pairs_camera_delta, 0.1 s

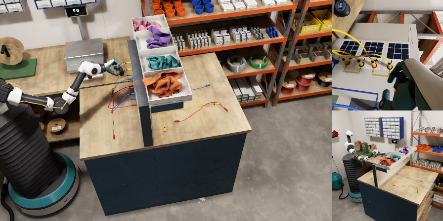R -309 -265 2152, 82 38 44, 9 -83 55, 7, tips 18 31 106, 18 63 107, 7 43 71, -10 40 63, -22 40 56. Base. Camera 1691, -3 -68 -73

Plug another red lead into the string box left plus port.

position x=-11 y=+61 z=-23 rotation rx=-2.8 ry=-0.1 rz=+11.8 grip=+1 thumb thumb_x=+0 thumb_y=+0 thumb_z=+0 index index_x=+0 index_y=+0 index_z=+0 middle middle_x=+0 middle_y=+1 middle_z=+3 ring ring_x=+0 ring_y=+0 ring_z=+1 little little_x=+0 little_y=+0 little_z=+2
